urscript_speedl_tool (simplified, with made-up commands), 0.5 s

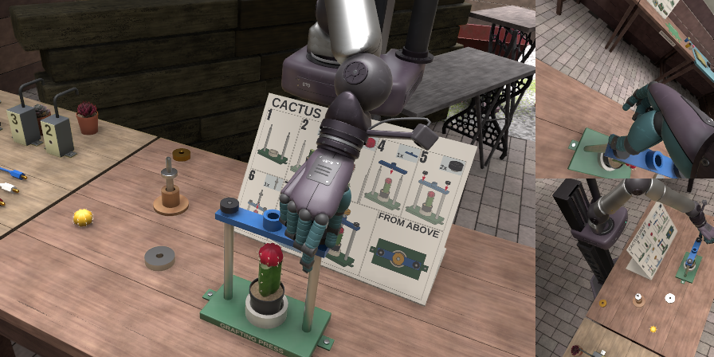R 93 440 530, 0 100 0, -53 0 -85, 32, tips 18 13 125, 16 78 126, 6 44 74, -10 40 66, -21 39 60. Base. Camera 1479, 3 52 85, 100 -5 0

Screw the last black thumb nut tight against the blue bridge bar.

speedl(in_tool([-0.051, -0.061, -0.001, 0.00, 0.00, 0.00]), a=5)
rq_move(181)
set_thumb([-0.005, -0.002, 0.000])
set_index([0.000, 0.000, 0.000])
set_middle([0.000, 0.000, 0.000])
set_ring([0.000, 0.000, 0.000])
set_little([0.000, 0.000, 0.000])
set_base([0.000, 0.000, 0.000])
